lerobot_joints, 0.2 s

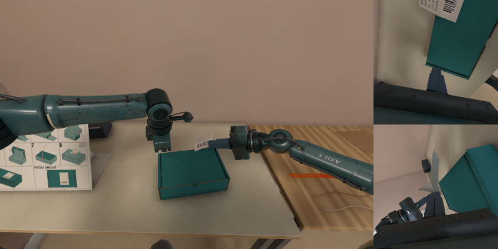R joints 39 64 -51 109 -59 30 -147, 492 -160 160, 44 83 -34, -16 -30 -94, 0. L joints 97 16 -99 93 81 -80 -10, 499 13 159, 27 1 -96, -96 -2 -27, 0. Torso joints 323. Base. Camera 116 -13 527, 81 -12 -58, -14 -99 0
{"right_j1.pos": 38.7, "right_j2.pos": 64.3, "right_j3.pos": -51.1, "right_j4.pos": 108.7, "right_j5.pos": -59.4, "right_j6.pos": 29.9, "right_j7.pos": -147.2, "right_grip.pos": 0, "left_j1.pos": 97.1, "left_j2.pos": 16.1, "left_j3.pos": -98.5, "left_j4.pos": 93.1, "left_j5.pos": 80.8, "left_j6.pos": -80.0, "left_j7.pos": -10.5, "left_grip.pos": 0, "t1.pos": 322.5, "forward.pos": 0.0, "left.pos": 0.0, "turn_left.pos": 0.0}

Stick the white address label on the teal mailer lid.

{"right_j1.pos": 38.6, "right_j2.pos": 63.3, "right_j3.pos": -52.7, "right_j4.pos": 113.7, "right_j5.pos": -61.4, "right_j6.pos": 31.1, "right_j7.pos": -146.5, "right_grip.pos": 0, "left_j1.pos": 97.1, "left_j2.pos": 16.2, "left_j3.pos": -98.5, "left_j4.pos": 93.3, "left_j5.pos": 80.7, "left_j6.pos": -79.8, "left_j7.pos": -10.4, "left_grip.pos": 0, "t1.pos": 322.6, "forward.pos": 0.0, "left.pos": 0.3, "turn_left.pos": 0.0}
